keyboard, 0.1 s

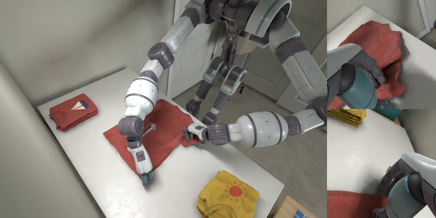R -45 819 352, -1 100 1, 35 2 -94, 38, tips 21 29 153, 30 87 154, 6 87 154. L 212 820 536, -1 100 1, 60 1 -80, 38, tips 21 -29 153, 30 -86 155, 6 -87 154. Base. Camera 841, 4 73 68, 100 -5 0

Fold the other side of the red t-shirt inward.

-
